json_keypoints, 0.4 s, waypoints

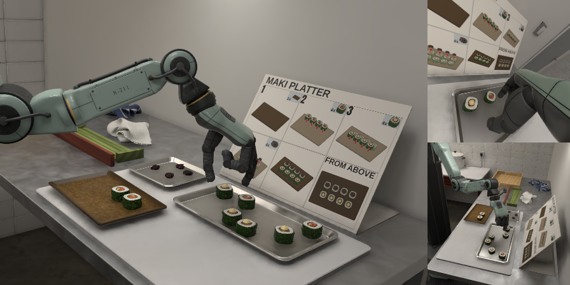R 730 -81 88, -1 1 -100, 91 -42 -1, 37, tips 19 18 149, 20 94 150, 8 52 89, -13 48 80. Base. Camera 352 -1022 473, 32 90 -29, 95 -32 7
{"arm": {"points": [731.1, -81.6, 208.0, 703.8, -69.2, 88.4, 755.3, -92.7, 87.6], "thumb": [19.4, 17.6, 148.9], "index": [19.5, 94.2, 150.1], "middle": [8.3, 52.4, 89.3], "ring": [-13.2, 48.4, 79.5]}, "base": [0.0, 0.0, 0.000]}

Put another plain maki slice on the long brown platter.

{"arm": {"points": [767.0, -92.5, 196.0, 741.1, -80.3, 76.1, 792.4, -104.3, 76.0], "thumb": [19.4, 17.3, 149.0], "index": [19.5, 93.7, 150.0], "middle": [8.3, 52.3, 89.0], "ring": [-13.2, 48.5, 78.9]}, "base": [-0.1, 0.0, 0.000]}
